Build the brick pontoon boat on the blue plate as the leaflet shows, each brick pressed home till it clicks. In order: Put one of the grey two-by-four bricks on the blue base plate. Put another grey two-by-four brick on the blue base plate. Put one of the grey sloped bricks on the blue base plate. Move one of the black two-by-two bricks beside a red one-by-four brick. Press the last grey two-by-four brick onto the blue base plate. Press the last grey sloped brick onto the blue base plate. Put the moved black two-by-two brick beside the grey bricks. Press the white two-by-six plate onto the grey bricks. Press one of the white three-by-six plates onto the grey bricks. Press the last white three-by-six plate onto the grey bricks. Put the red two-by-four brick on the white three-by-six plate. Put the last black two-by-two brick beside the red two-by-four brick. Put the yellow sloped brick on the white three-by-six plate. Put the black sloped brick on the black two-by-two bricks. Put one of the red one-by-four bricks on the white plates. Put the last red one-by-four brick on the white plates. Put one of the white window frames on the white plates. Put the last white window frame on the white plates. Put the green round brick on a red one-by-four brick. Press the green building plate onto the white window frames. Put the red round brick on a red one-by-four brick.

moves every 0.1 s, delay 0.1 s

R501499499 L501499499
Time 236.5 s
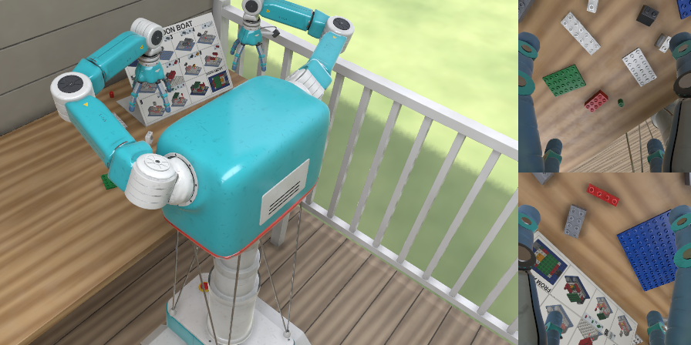C544 R513730631500600499438499422126t500427623i572500623m500572623r428500623e583689614 L443725554500600500564500577126t500573623i573500623m500427623r427500623e409683491

Ri502500499r498500499
Ri509500496r491500496
R500498500i512500494r488500494 L500498500
Ri519500488r481500488
Ri515500490r485500490
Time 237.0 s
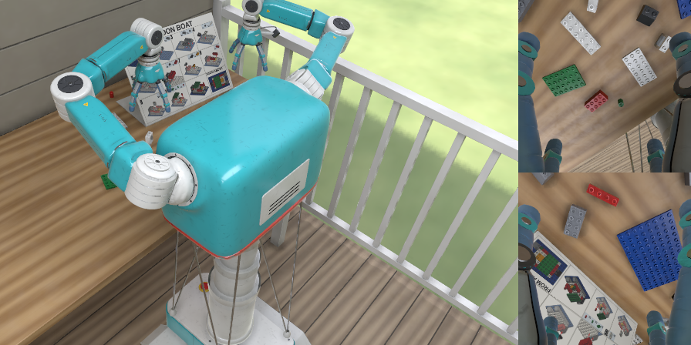C544 R513730631500600499438499422126t500427623i581500619m500572623r419500619e583689614 L443725555500600500564500577126t500573623i573500623m500427623r427500623e409683491

Ri511500492r489500492
Ri506500495r494500495
L501499499
Ri502500498r498500498
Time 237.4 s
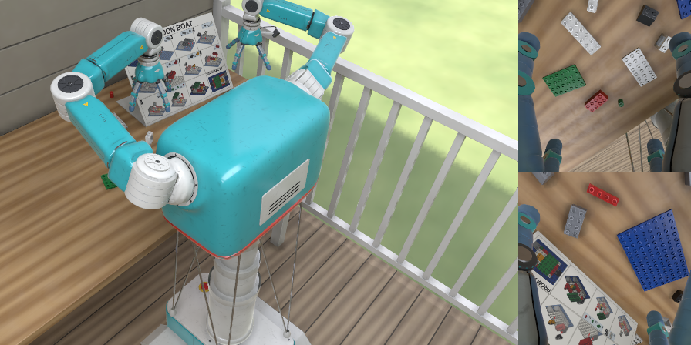C544 R513730631500600499438499422126t500427623i595500610m500572623r405500610e582689614 L443725555500600500564500577126t500573623i573500623m500427623r427500623e409683491

R506503498500493500500 L498498493
R514510496500481500500 L492496483
R523518494500474500500 L486493471
R529523493500472500500t500501500m500499500 L482491461e474489465
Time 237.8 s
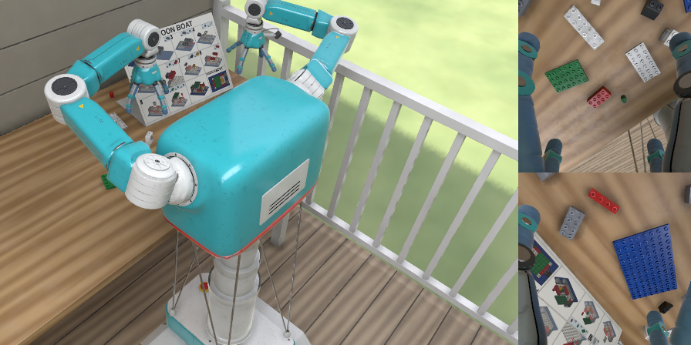C544 R517733630500600499453499412126t500427623i596500608m500572623r404500608e586688613 L440724550500600500564500577126t500573623i573500623m500427623r427500623e407683488

R532526493501472500500t500509500m500491500 L479491454e472487457
R533527493501472500500t500512500m500488500 L477491451e474493455
R533527493500472500500t500511500m500489500 L476491450e476496451
R533526493500472500500t500508499m500490499 L477491451e480497450
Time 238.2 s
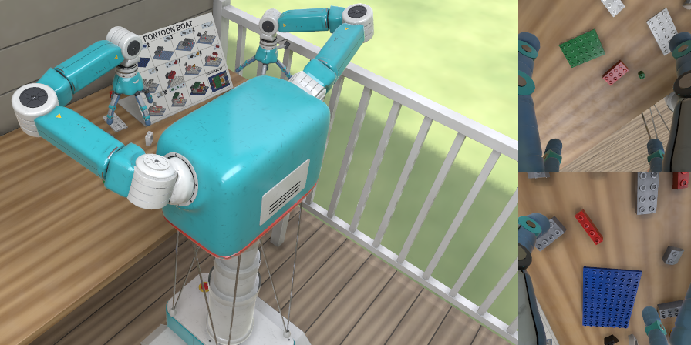C544 R531746627500600500493500400112t500437624i596500608m500562624r404500608e595672603 L431721530500600500564500577126t500573623i573500623m500427623r427500623e395680471

R533527493500472500500t500506500m500489500 L477491451
R533528493500472500500t500505500m500489500 L477490451
R530529493500472500500t500506500m500488500 L477490451
R528531494500472500500t500507500m500489500 L476490451
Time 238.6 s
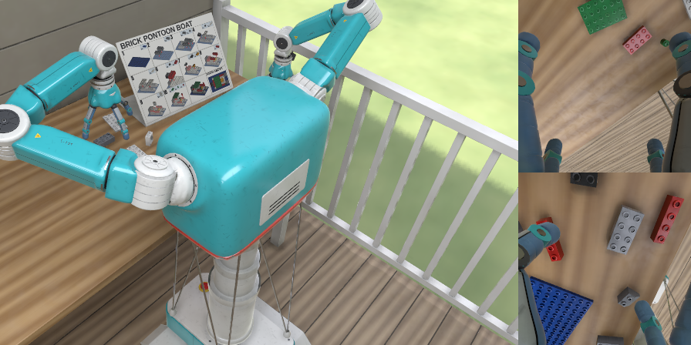C544 R546760624500600499539500408089t500446623i596500608m500549623r404500608e594660597 L419717506500600500564500577126t500573623i573500623m500427623r427500623e387678442

R521529496500474500500t500508500m500489500 L476491451
R512526498501476500500t500508500m500488500 L477491451
R505517499501483500500t500508500m500488500 L477491452
R501506499t500507500m500494500 L477490453
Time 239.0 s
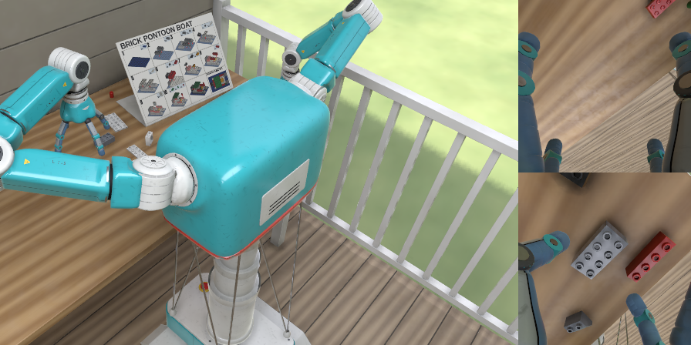C544 R552771623500600500566500425069t500455623i596500608m500537624r404500608e595663598 L410714488500600500564500577126t500573623i573500623m500427623r427500623e388678423

Rt500511500m500494500 L480491457
Rt500512500 L484493465
Rt500504499i500500501m500492498r500500501 L490495478
Rt500512496i497500503m500480492r503500503 L496497491
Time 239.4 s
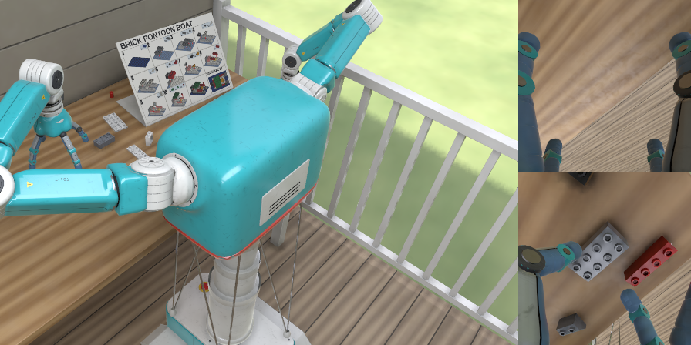C544 R552771623500600500568500427050t500467623i596500608m500530623r404500608e595665599 L401711471500600500564500577126t500573623i573500623m500427623r427500623e395675402

Rt500504499i499500501m500495499r501500501 L499499498
Rt500510498i498500502m500491497r502500502
Rt500498502i502500498m500511504r498500498
Rt500497502
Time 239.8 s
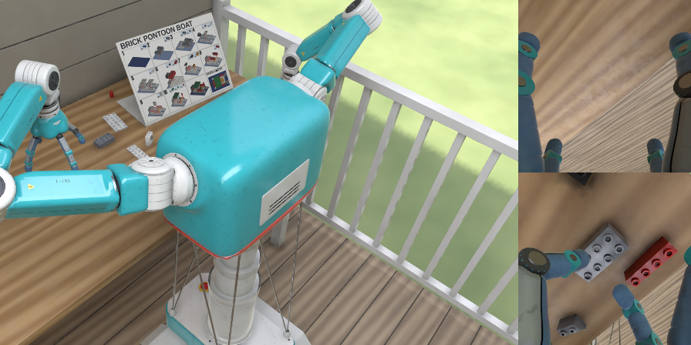C544 R552771623500600500568500427031t500475621i594500611m500519620r406500611e595665599 L401711470500600500564500577126t500573623i573500623m500427623r427500623e396675400

hold
R501498500i503500497r497500497 L501498500
hold
hold
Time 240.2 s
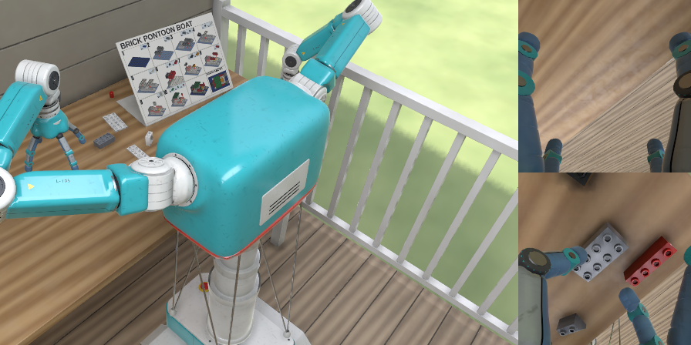C544 R552771623500600500568500427044t500471623i594500610m500529623r406500610e595664599 L401710470500600500564500577126t500573623i573500623m500427623r427500623e396675400

R500500500
R497505500i502500498
R494511500
R495516500i503500497
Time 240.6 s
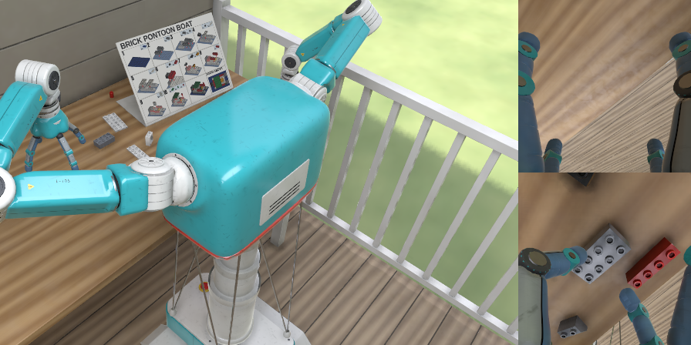C544 R551773623500600500568500427045t500471623i594500610m500529623r406500610e596666599 L401710470500600500564500577126t500573623i573500623m500427623r427500623e396675400

R497517500t500505500i502500498m500496500r498500498
R499514500m500495500
R500509499t500505500m500495500
R501504499t500505500m500495500
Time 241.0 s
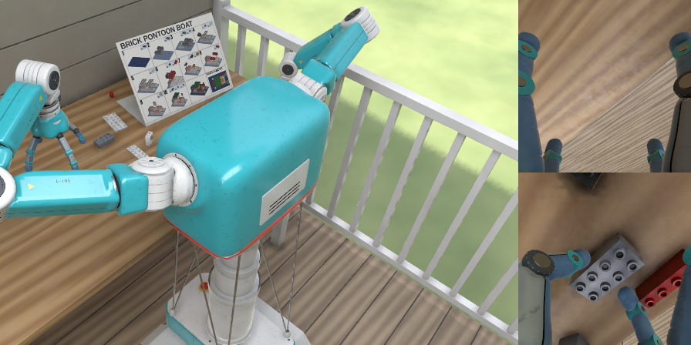C544 R550780623500600500568500427037t500475623i594500611m500526623r406500611e597674603 L401710470500600500564500577126t500573623i573500623m500427623r427500623e396675400

Rt500505500m500495500
R500500500t500505500m500495500
Rt500506500m500494500
Rt500503499m500495498r498500498
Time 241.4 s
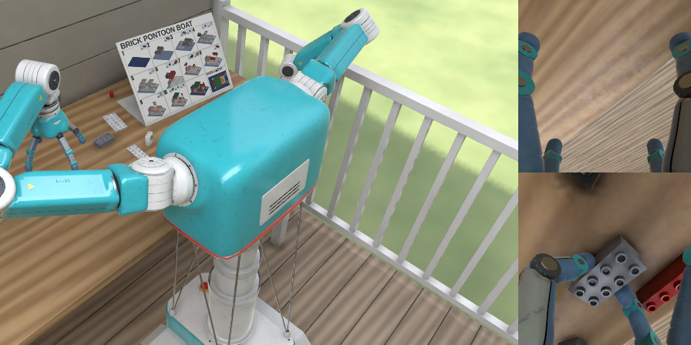C544 R550781623500600500568500427029t500480624i594500611m500522624r406500611e597675603 L401710470500600500564500577126t500573623i573500623m500427623r427500623e396675400

Rt500506497i501500499m500490495r500500499
Rt500509495i498500502m500485492r503500502
Ri495500504m500486493r505500504
R501497499t500513494i495500504m500482492
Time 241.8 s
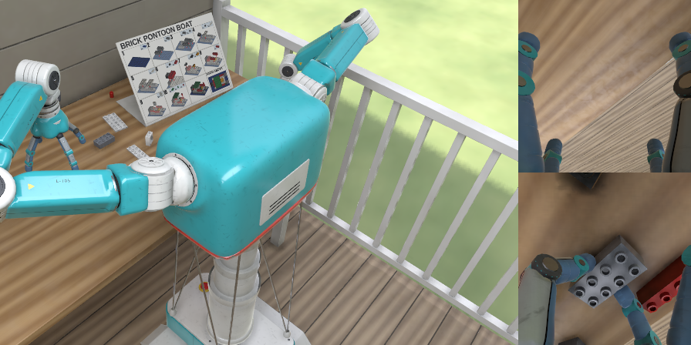C544 R550781623500600500568500427027t500480623i591500613m500520623r411500615e597676603 L401710470500600500564500577126t500573623i573500623m500427623r427500623e396675400

R500488499t500521488m500471483
R496479497t500528481i497500502m500463473r501500500
R483476490500501500500i497500502r501500501
R470480481500503500500r501500501
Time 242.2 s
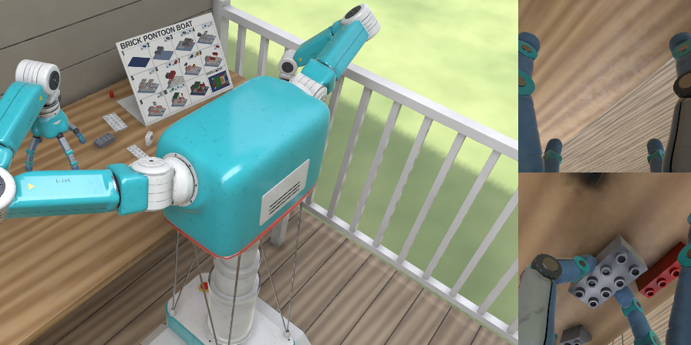C544 R547774621500600500568500426025t500482622i586500616m500520622r415500618e596671602 L401710470500600500564500577126t500573623i573500623m500427623r427500623e396675400

R461488476500504500500t500526483i497500502
R457494473500505500500i497500502
R456497472501505500500
R456499472501504500500
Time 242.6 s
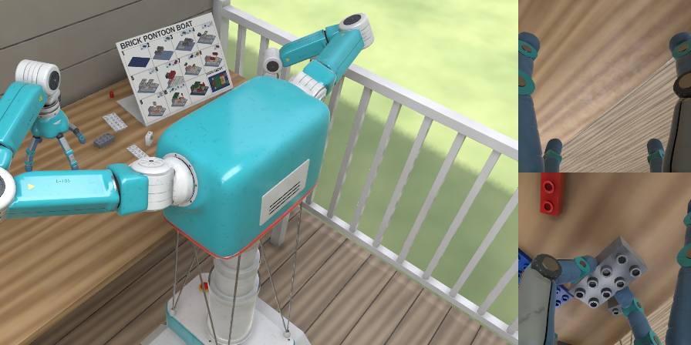C544 R531771611500600500563500423025t500482622i584500618m500520622r415500618e596681605 L401710470500600500564500577126t500573623i573500623m500427623r427500623e396675400

R456500473500504501500e471554519
R457501473500505501500e463550517 Le501496499
R458502473501505500500e457548513
R464505476501504500500
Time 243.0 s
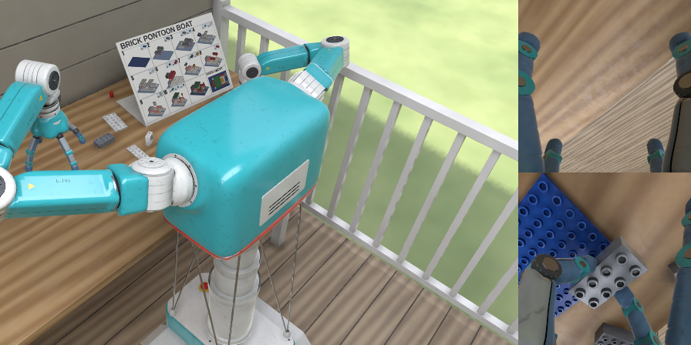C544 R512771600500600501558501419025t500482622i583500619m500520622r415500617e585704614 L401710470500600500564500577126t500573623i573500623m500427623r427500623e396675400

R476511484500503500500
R488514492500503500500
R496509497
hold
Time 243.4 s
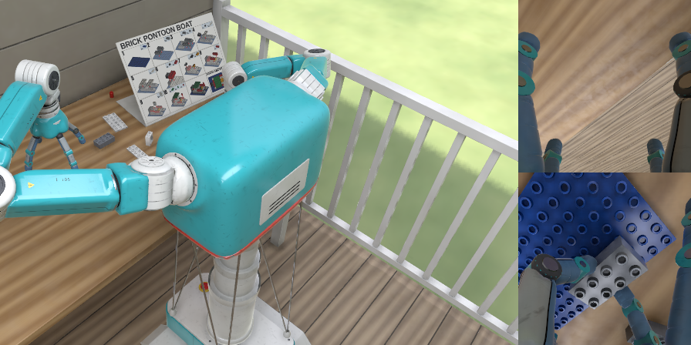C544 R503776594500600502554501416025t500482622i583500619m500520622r415500617e572718616 L401710470500600500564500577126t500573623i573500623m500427623r427500623e397674399

R501499499
hold
hold
hold
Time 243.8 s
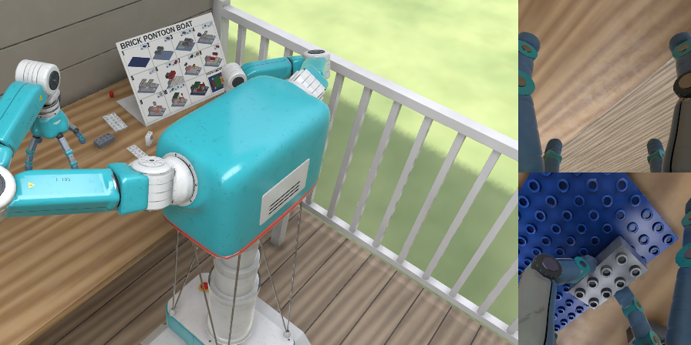C544 R503776594500600502554502416025t500482622i583500619m500520622r415500617e572719615 L401710470500600500564500577126t500573623i573500623m500427623r427500623e397674399

R501501501499500500500
R502503503498499500500
R502504502498499500500
R501504500
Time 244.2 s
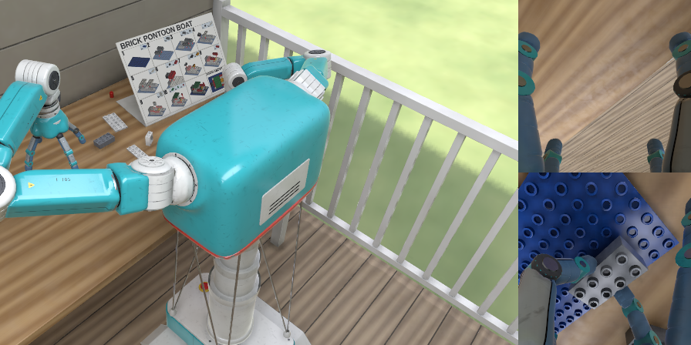C544 R503778594500600500555500416025t500482622i583500619m500520622r415500617e572719615 L401710470500600500564500577126t500573623i573500623m500427623r427500623e396674399

hold
hold
R501503500
R501506500
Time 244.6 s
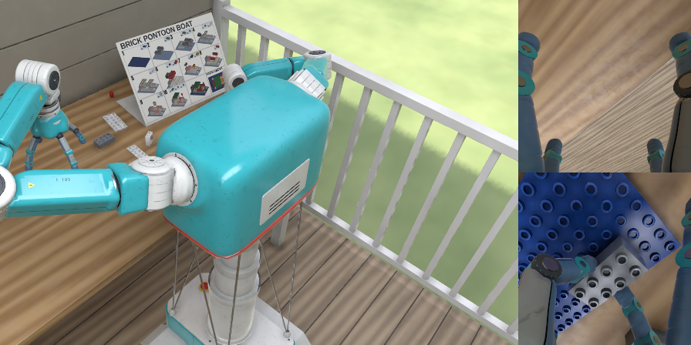C544 R503779594500600500555500416025t500482622i583500619m500520622r415500617e573719615 L401710470500600500564500577126t500573623i573500623m500427623r427500623e396674399

R501508500
R501511500
R501513500
R501514500
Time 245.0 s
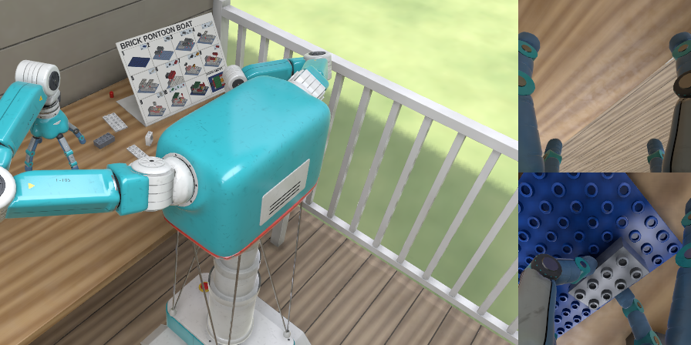C544 R503780594500600500555500417025t500483622i583500619m500520622r415500617e573720615 L401710470500600500564500577126t500573623i573500623m500427623r427500623e397674399

hold
hold
hold
R501504499t500513493m500478490
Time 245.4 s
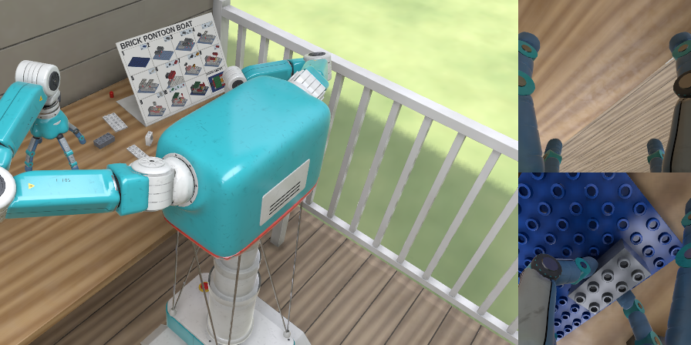C544 R503781594500600500555500416024t500483621i583500619m500521622r415500617e573720615 L401710470500600500564500577126t500573623i573500623m500427623r427500623e396674399

R501499499t500499500m500499500
R501499500t500499500m500501500
Rt500498500m500502500
Rt500498500m500502500
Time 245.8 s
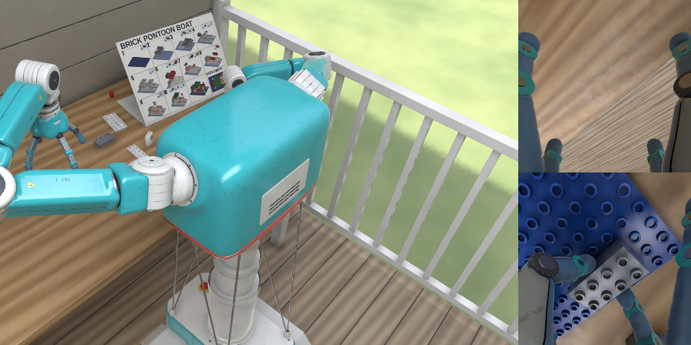C544 R503780594500600500555499416029t500480622i583500619m500523622r415500617e573720615 L401710470500600500564500577126t500573623i573500623m500427623r427500623e397674399

hold
Rm500502500
Rt500499500
L499499501500498500500
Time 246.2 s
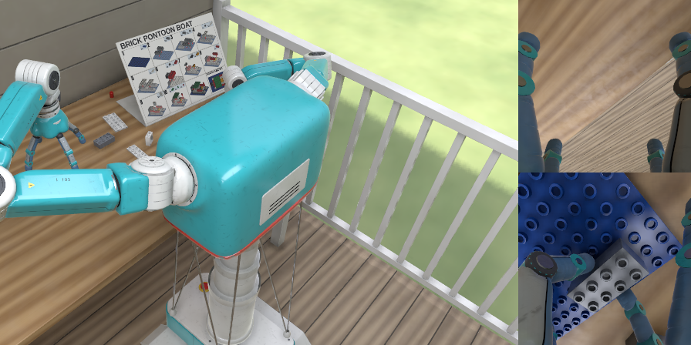C544 R503780594500600500555500416031t500479622i583500619m500524622r415500617e573720615 L401710470500600500564500577126t500573623i573500623m500427623r427500623e397674399

L494500508499489498500
L487501517499479495500
Rm500502500 L480502528499474494500
L474503535499473494500
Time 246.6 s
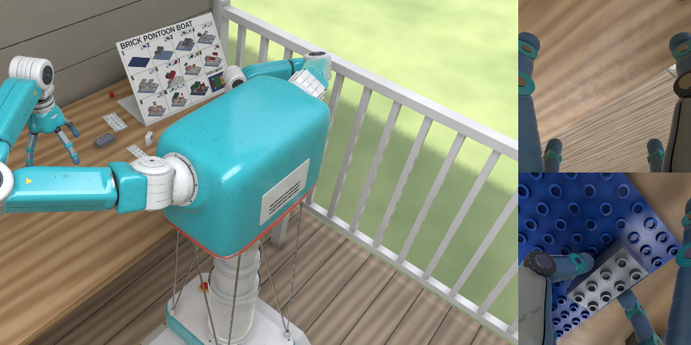C544 R503780594500600500555500416033t500478622i583500619m500524622r415500617e573720615 L397711475505600499546498589126t500573623i573500623m500427623r427500623e394675404

L471503539500473494500
L471503540501473494500
L470504540501473494500
L470504540502473494500
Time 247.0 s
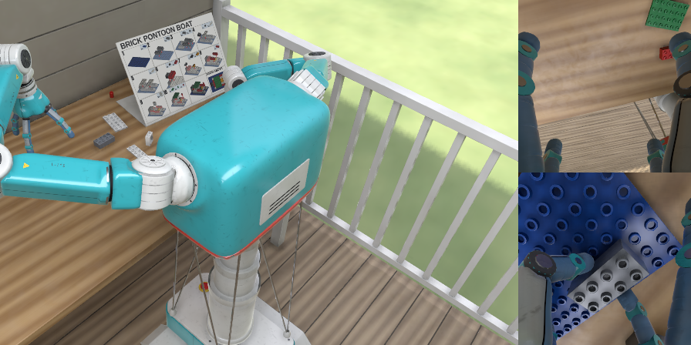C544 R503780594500600500555500416033t500478622i583500619m500525622r415500617e573720615 L385713493515599503506496600126t500573623i573500623m500427623r427500623e388679420

Rm500500501 L470503541503473495500
L470503541503473495500
L470503541504473496500
L470503540505473496500
